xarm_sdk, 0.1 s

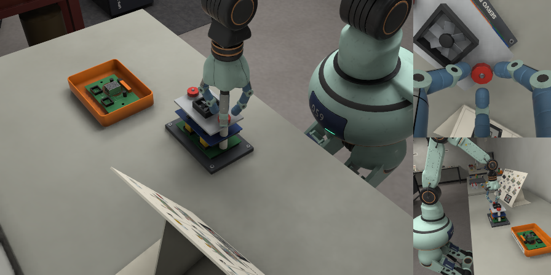R 390 42 125, 0 0 -100, -44 90 0, 32, tips 0 -24 146, 21 12 146, -21 12 146. Base. Camera 751 629 732, -34 -63 -70, -88 48 0
arm.set_servo_cartesian([389.9, 42.4, 124.5, -179.7, 0.1, -153.7])
arm.set_gripper_position(191)
arm.move_thumb(0.0, -23.8, 145.9)
arm.move_index(20.7, 12.3, 146.3)
arm.move_middle(-20.8, 12.3, 146.1)
base.move(0.0, 0.0, 0.0)

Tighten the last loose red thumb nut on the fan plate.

arm.set_servo_cartesian([390.2, 42.4, 124.5, -179.8, 0.2, -126.3])
arm.move_thumb(0.0, -23.2, 145.9)
arm.move_index(20.3, 12.0, 146.2)
arm.move_middle(-20.9, 12.4, 146.1)
